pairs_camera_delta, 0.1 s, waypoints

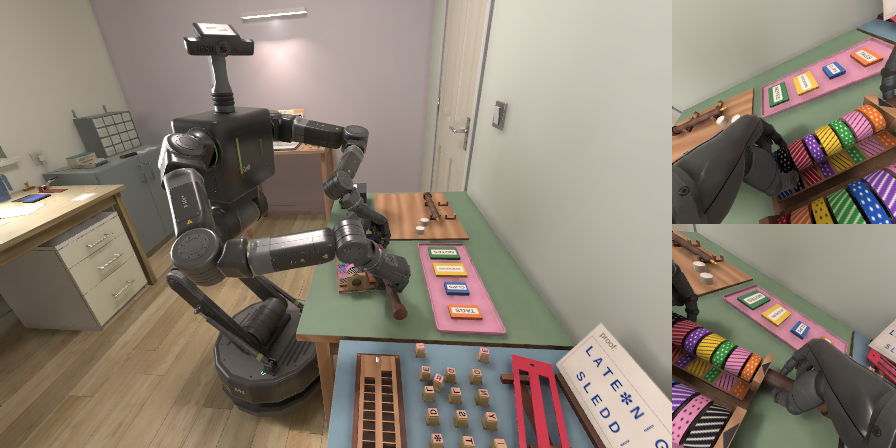R 137 156 777, 3 73 69, 99 -10 6, 9, tips 15 31 124, 15 65 125, 7 45 62, -10 43 56, -22 42 51. L 126 66 949, 8 96 26, -100 9 -3, 24, tips 15 -20 124, 15 -72 126, 6 -45 63, -10 -42 56, -22 -42 51. Base. Camera 547, -6 -88 -46

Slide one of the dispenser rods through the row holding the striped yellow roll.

R: position x=-1 y=-6 z=+10 rotation rx=+0.3 ry=+0.0 rz=-0.1 grip=-9 thumb thumb_x=+0 thumb_y=+10 thumb_z=-3 index index_x=+2 index_y=-10 index_z=-3 middle middle_x=+0 middle_y=-1 middle_z=+1 ring ring_x=+0 ring_y=-1 ring_z=+0 little little_x=+0 little_y=+0 little_z=+0 | L: position x=+0 y=+0 z=+0 rotation rx=+0.1 ry=+0.0 rz=+0.4 grip=-15 thumb thumb_x=+1 thumb_y=-12 thumb_z=-2 index index_x=+1 index_y=+12 index_z=-2 middle middle_x=+0 middle_y=+0 middle_z=+0 ring ring_x=+0 ring_y=+0 ring_z=+0 little little_x=+0 little_y=+0 little_z=+0 | base forward=+0 left=+0 turn_left=+0.0
